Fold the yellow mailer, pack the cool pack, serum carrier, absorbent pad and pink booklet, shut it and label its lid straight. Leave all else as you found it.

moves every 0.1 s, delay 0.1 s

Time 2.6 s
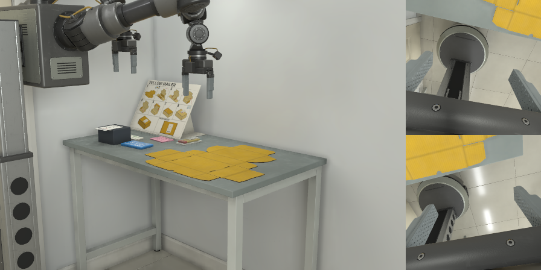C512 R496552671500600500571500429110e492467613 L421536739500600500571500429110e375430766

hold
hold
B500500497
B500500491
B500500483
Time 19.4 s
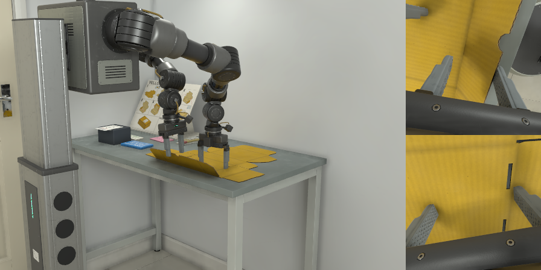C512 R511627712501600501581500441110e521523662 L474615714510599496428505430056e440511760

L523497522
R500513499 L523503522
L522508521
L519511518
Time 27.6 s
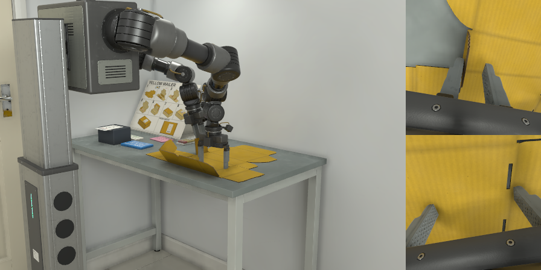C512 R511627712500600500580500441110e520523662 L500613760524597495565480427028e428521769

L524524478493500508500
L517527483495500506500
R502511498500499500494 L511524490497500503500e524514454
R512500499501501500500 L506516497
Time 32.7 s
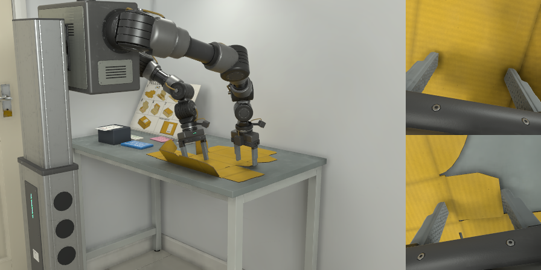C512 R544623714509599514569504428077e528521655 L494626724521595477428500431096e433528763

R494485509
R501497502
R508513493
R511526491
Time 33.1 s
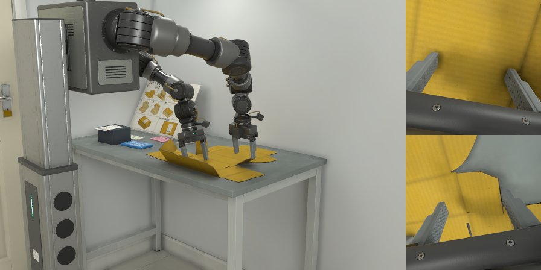C512 R542617716509599514569504428077e529517655 L494626724522595477428500431096e433528762

R507529494
R500520502
R496507507500500500497 L499512500
R496494507
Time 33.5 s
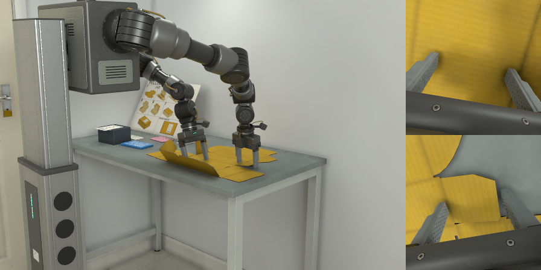C512 R545627714508599515569505428077e527524654 L494626724522595477428500431096e432528763

R498487504501500501500
R497479505504499504497e514482490
R497475506506499506500
R498474512507499507497
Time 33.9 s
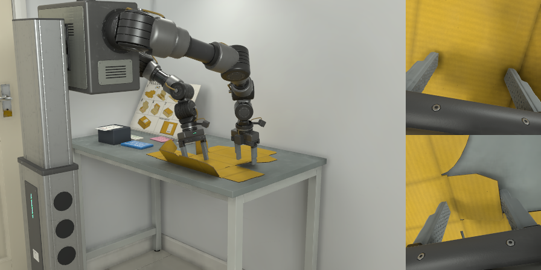C512 R543622715507598516569507428071e529521653 L494626724522595477428500431096e433528762

R500478516507499507500
R505491519505500506497
R509505516502502504500
R507509511500502503497
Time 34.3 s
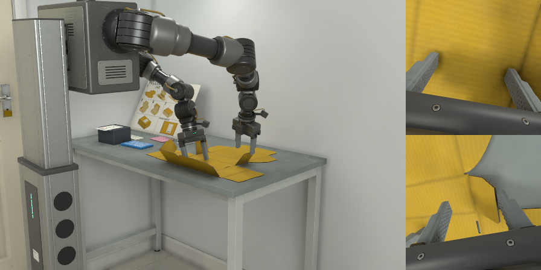C512 R543613720498597525569520430066e532516650 L494626724522595477428500431096e433528762

R503505506
R501502502500500500497
R501502500
R502502500500500500497
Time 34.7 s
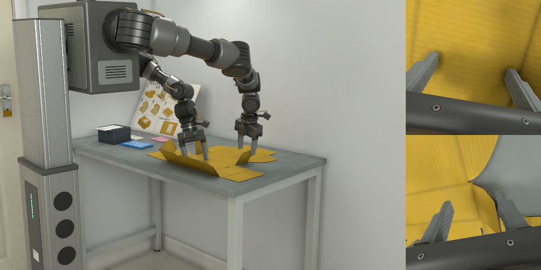C512 R544615723496597525567521429060e529518654 L494626724522595477428500431096e433528762

hold
R501502502500500500497
hold
R501502501500500501497
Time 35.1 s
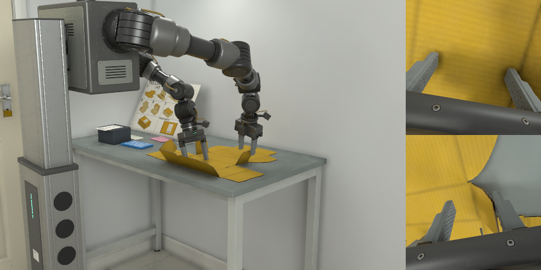C512 R545615723496597525567521429054e529518654 L494626724522595477428500431096e433528762

R501502501
R501502501500500500497
hold
R501501501500500500497
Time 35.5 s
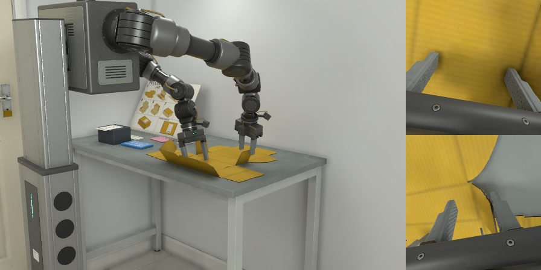C512 R544615723496597525567521429048e529519654 L494626724522595477428500431096e433528762

hold
R502501501500500501497
hold
R501502501499500500497
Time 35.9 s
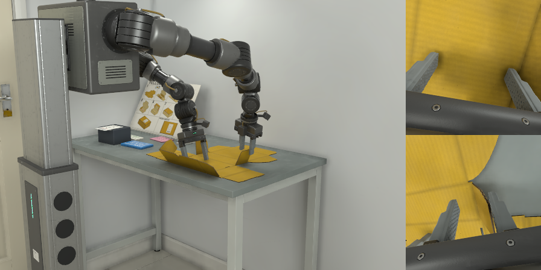C512 R544615723496597525567521429043e529519654 L494626724522595477428500431096e433528762

R501502501
R501502501500500500497
hold
R502502501500500500497
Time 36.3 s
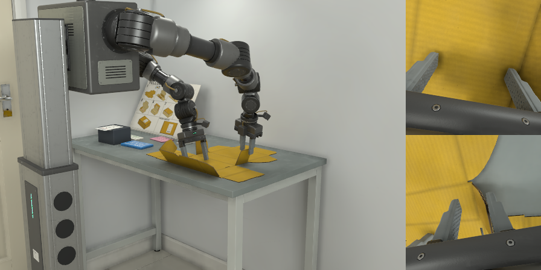C512 R544615723496597525567521429037e529519654 L494626724522595477428500431096e433528762

hold
R501501501500500500497
R501501501
R501501501500500501497
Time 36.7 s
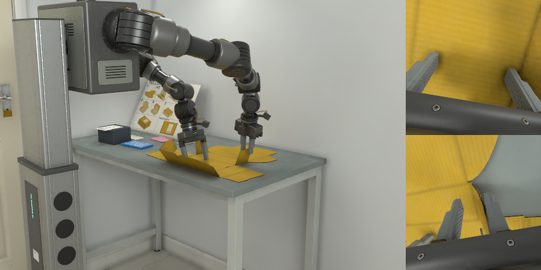C512 R544615723496597525567521429031e529519654 L494626724522595477428500431096e433528762

hold
R501502501500500500497
hold
R501502501499500500497
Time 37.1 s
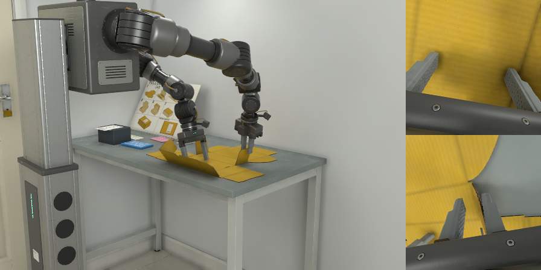C512 R544615723496597525567521429025e529519654 L494626724522595477428500431096e433528762

hold
R501502501500500500497
R502502501
R502502501500500501497
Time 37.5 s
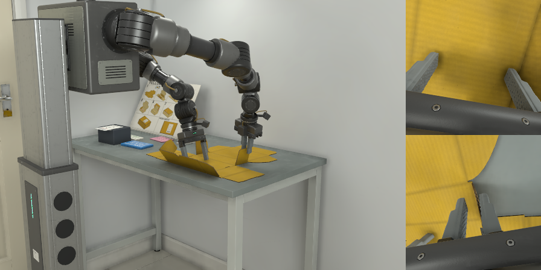C512 R544615723496597525567521429019e529519654 L494626724522595477428500431096e433528762

hold
R501501501500500500497
hold
R502501501500500500497
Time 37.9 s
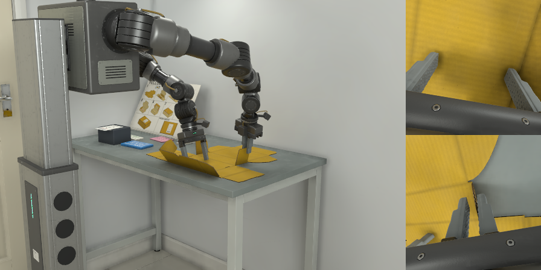C512 R544615723496597525567521429013e529519654 L494626724522595477428500431096e433528762

hold
R501502501500500500497
R501502501
R501502501500500501497
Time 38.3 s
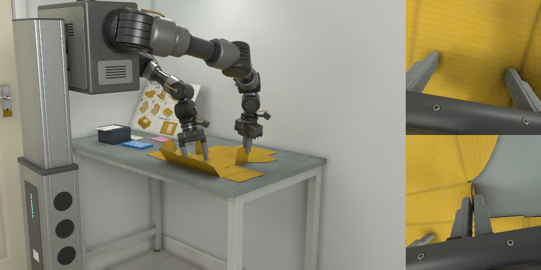C512 R544615723496597525567521429005e529519654 L494626724522595477428500431096e433528762

hold
hold
R501502500500500499500
R498499497505500494500
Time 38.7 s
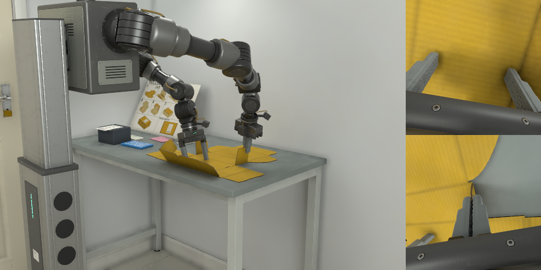C512 R544615723496597526567522429002e529519653 L494626724522595477428500431096e433528762

R494494494511500487508e525502456
R491492491513499486500
R489492488510497488500
R486493487505496492500
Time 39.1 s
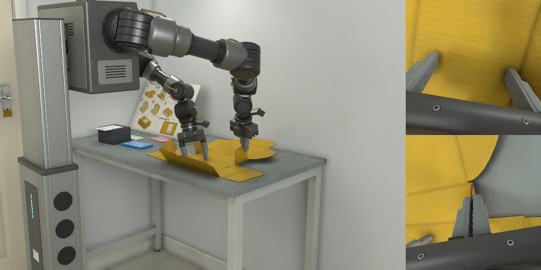C512 R542612721510592538570520432002e537519640 L494626723522595477428500431096e433528762

R483494486501495495500
R482496485498494498508
R482500484496493498500
R482503484495494498500
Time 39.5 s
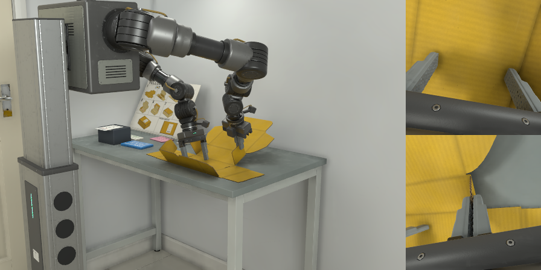C512 R537609715517588543575516436003e541518632 L494626723522595477427500431096e433528762

R482506484495494498500e501497500
R483509484495495497500
R484512485494496496500
R484515485494497496500
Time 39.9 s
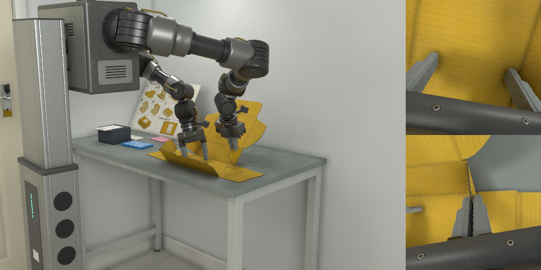C512 R531609709519589541580510441003e541517631 L494626723521595477427500431096e433528762

R486516487494497496500
R489517490495498497500
R493517493496499498500
R496513496497499499500
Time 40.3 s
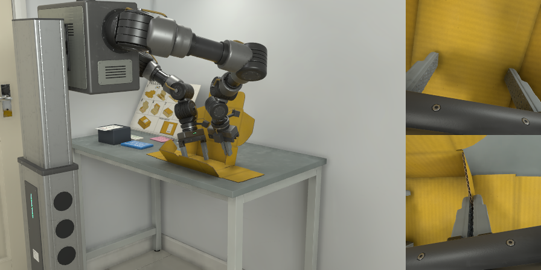C512 R525614704523590536582502442003e540520633 L494626723521595477427500431096e433528762

hold
R501505501
hold
hold
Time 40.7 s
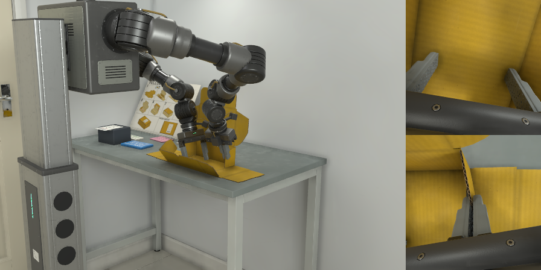C512 R524616703524591535582500443003e539522634 L494626723521595477427500431096e433528762

L500499500501499500478
L499486501501499501460e501488505
L498471502501499501460e501477510
L493462504503500502460e500470512
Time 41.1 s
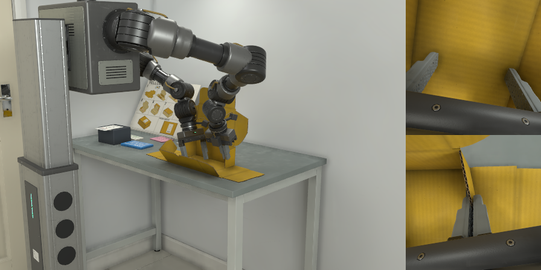C512 R524616703524591535582500443003e539522634 L494625723521595478428500431092e433526763

L480457510509500506462e503462510
L467455517515501511471e508455505
L456463523517501513500e506459504
L452475525515500512500e499471506
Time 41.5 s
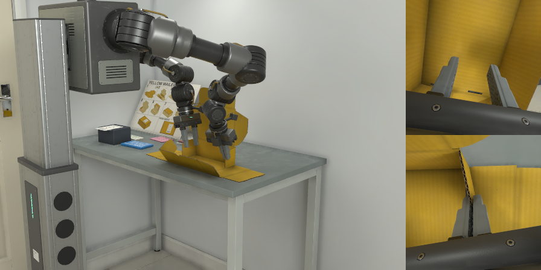C512 R524617703524591534582500443003e539522634 L487608727514598489427502431035e434512767

L457492524509500508500e490488511
L468505519e487498512
L483513512501500501500e490507508
L497513507
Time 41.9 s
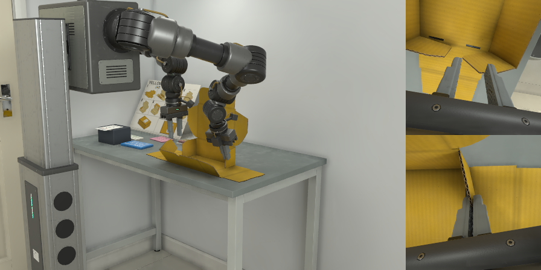C512 R524617703524591535582500443003e539522634 L470603735503600502427503432035e431505771

L508511506
L513510510
L514512512
L513514513
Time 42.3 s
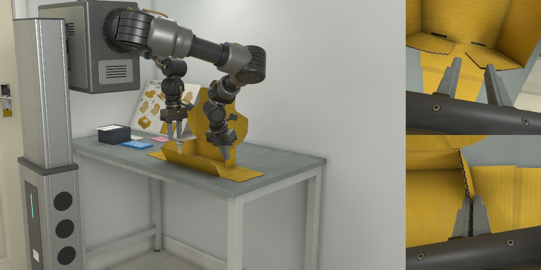C512 R524617703524591535582500443003e539522634 L472606739503600503427504432034e430506772

L511516511
L509517509
L504519504
L501518501
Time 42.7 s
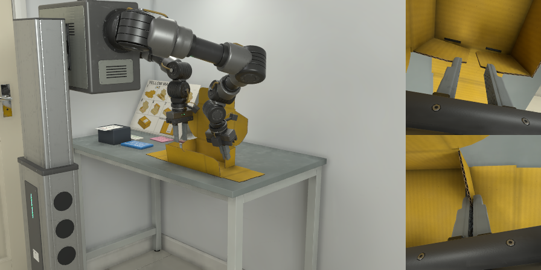C512 R524617703523591535582500443003e539522634 L477610744503600502427504432034e431509770

L500516500
hold
hold
R502498502499500500490 L499515500
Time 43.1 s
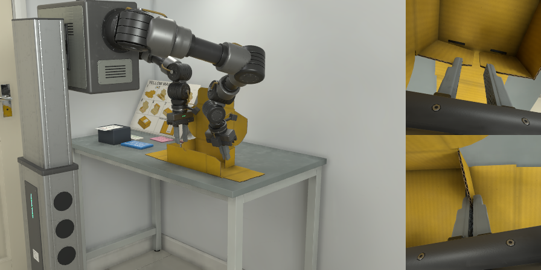C512 R524617703524591535582500443003e539522634 L477610744504600503427505432032e431510770

R503495502498499500529
hold
R503498502
hold
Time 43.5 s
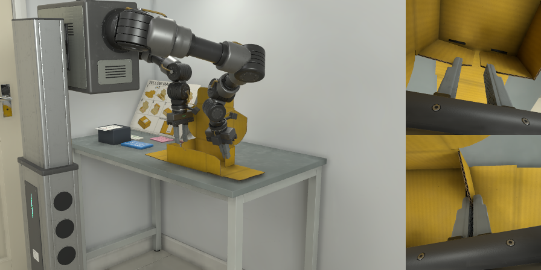C512 R524615703524591533583499444010e539521635 L477610744504600504427505432033e431510770

hold
hold
R500503503500499501500
R493512509501498502500e497506504
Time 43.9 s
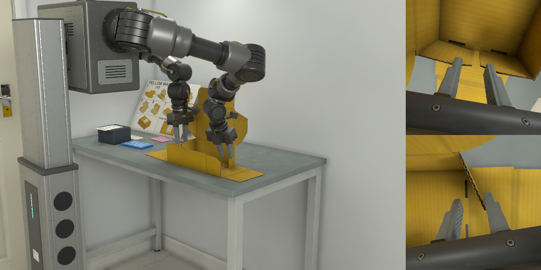C512 R524615703524591533583499444032e539521635 L478610744504600504427505432032e431510770

R486521515502497503500e492514509
R480521523502497502500e488516516
R481513528502498501500e486512521
R485507532e485507526
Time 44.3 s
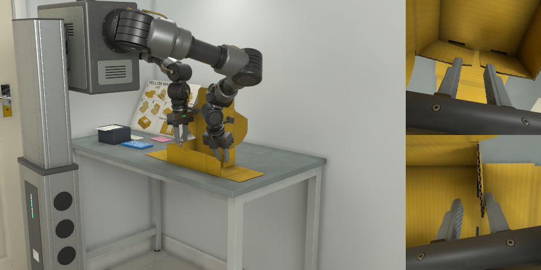C512 R519621707520591536585502447032e536525638 L478610744504600504427505432032e431510770

R492504534e485504526
R499502531500500501500e487501522
R503501526
R505501516
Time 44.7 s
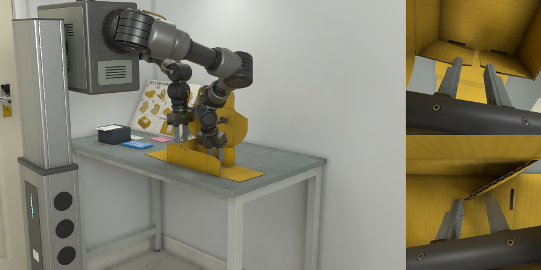C512 R514622720519591537585503448032e530527648 L478610744504600504427505432032e431510770

R503500504
R500497485
R500492470
R504479467
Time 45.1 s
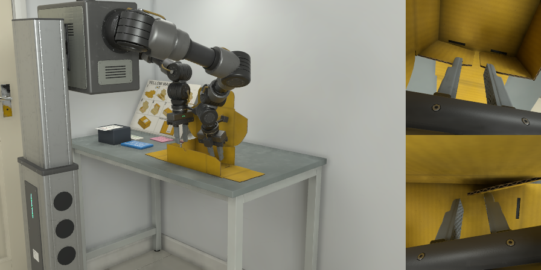C512 R514621721519591537585504448032e530526649 L478610744504600504427505432032e431510770

R510466470499499501491e523471474
R513461464496496505500
R511466452491492510475
R502480438485487517500
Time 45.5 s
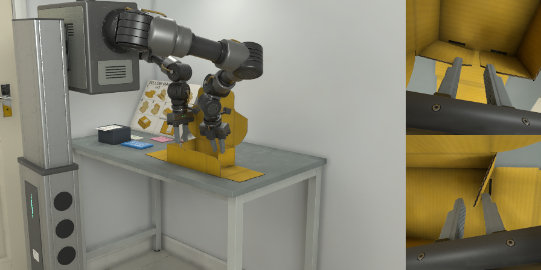C512 R517610707516592537586505449023e539517637 L478610744504600504427505432032e431510770

R491494432482484521492e515481459
R476510438485487517500e508497470
R468523452491492510500e502512481
R483537477496496505500e497523493
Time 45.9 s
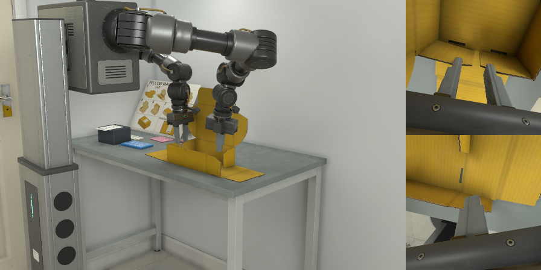C512 R514605681490598518592516463000e546510621 L478610744504600504427505432032e431510770

R507543500
R525536520499500500500
R526525529498500499500
R519516538497500498500
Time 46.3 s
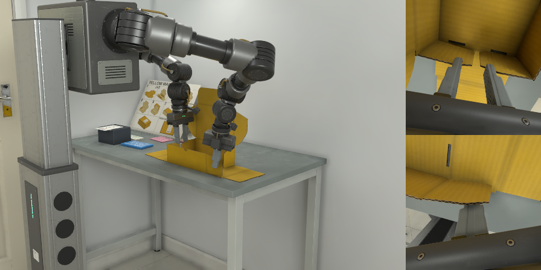C512 R513619678486598514592518466000e544519621 L478610744504600504427505432032e431510770

R508511542496500497500
R494506542496500496500
R483503539496500496500e479501547
R473501530496500496500
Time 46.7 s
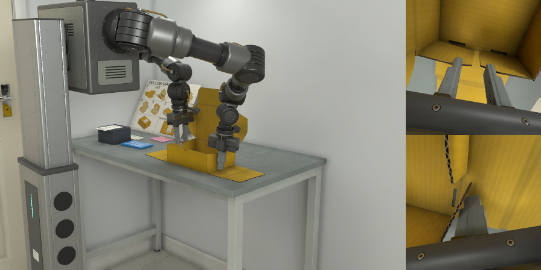C512 R516624693489599510593513465000e538522637 L478610744504600504427505432032e431510770

R469501521496500497500
R469501510498500498500
R473501504
R484501501
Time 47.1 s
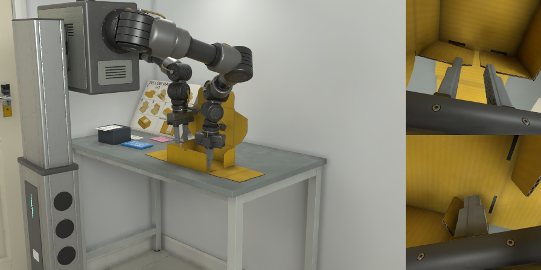C512 R504624701494600505593507465000e530523650 L478610744504600504427505432032e431510770

R497502501
R517502501
R532502499500500501500
R539501491502500502500e515494479
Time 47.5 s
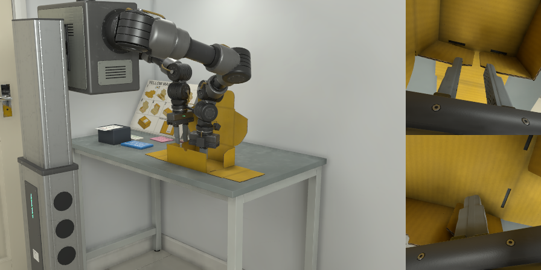C512 R502624701494600506593507465000e529524651 L478610744504600504427505432032e431510770

R537501482503501503512e520492467
R535500475503504503500
R534499472502508501533
R533498475501512499500
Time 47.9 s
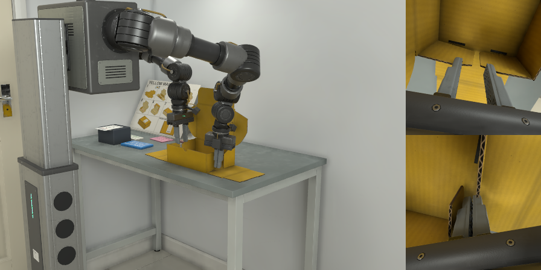C512 R516624695491599509592511463009e537521640 L478610744504600504427505432032e431510770

R533497479500515497531
R534496481499517497500
R534496481499518497529e508493480
R534496480499518496500
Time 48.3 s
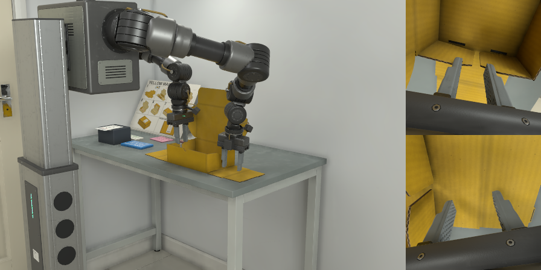C512 R529622685496599511584509446054e542520627 L478610744504600504427505432032e431510770

R531496482499517496500
R521498489499511498500
hold
hold
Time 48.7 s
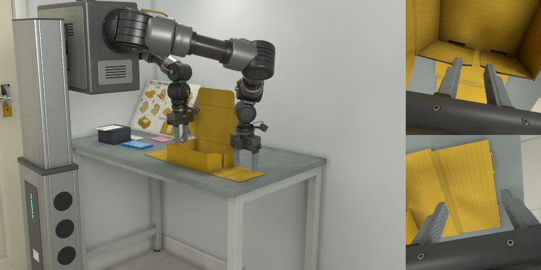C512 R541620678503599510570505429076e544518620 L478610744504600504427505432032e431510770

R501501502
hold
R501508502
R500520503501500500500
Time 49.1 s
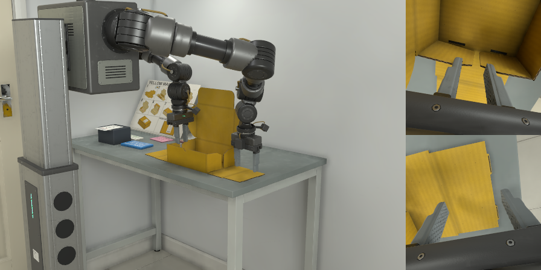C512 R541620678503599510570505429076e544517620 L478610744504600504427505432032e431510770

R499524503
R500519503
R499509505
R496505507
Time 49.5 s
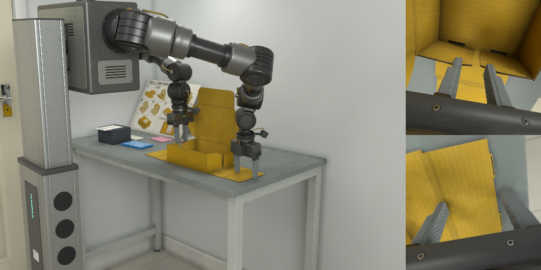C512 R541626678504599511570506429076e543522621 L478610744504600504427505432032e431510770

R495502508
R496500507
R498495505
R498487506e503490500
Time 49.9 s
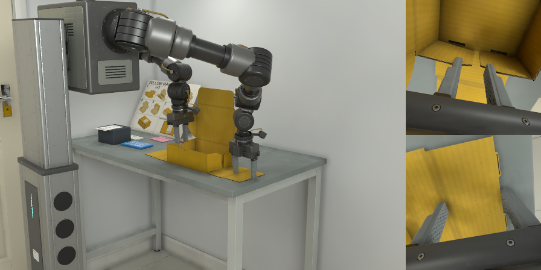C512 R539627679504599510570504429077e542523623 L478610744504600504427505432032e431510770

R496480508e504485501
R493475510501499501500e504484502
R490474514e503484504
R487475518e502484507
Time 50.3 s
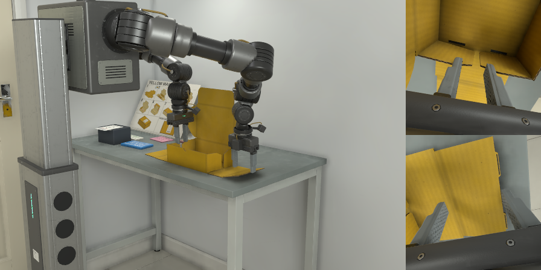C512 R538620680505599510570504429077e544518623 L478610744504600504427505432032e431510770

R493487512
R507507497
R517528486
R516542487
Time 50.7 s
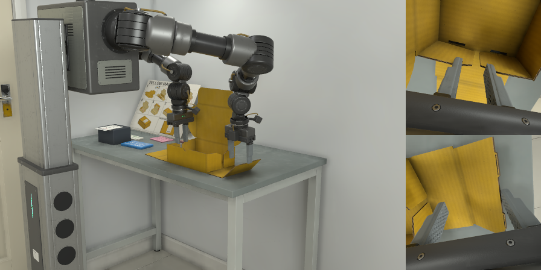C512 R536614682504599511571504429076e544514624 L478610744504600503427505432032e432510770

R508537495
R498521504
R496500508500500500494
R497487506
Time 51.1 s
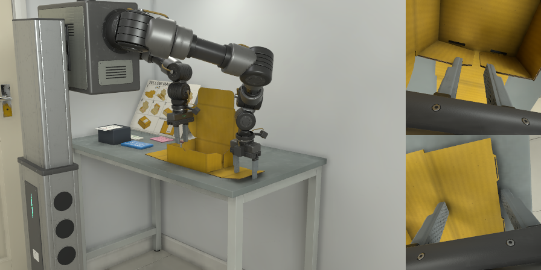C512 R540627679503599511571506429077e543523622 L478610744504600504427505432032e431510770

R498477505502500501476e506482496
R495471508504499503500e507480491
R489470514506499506477
R486475517506499507500
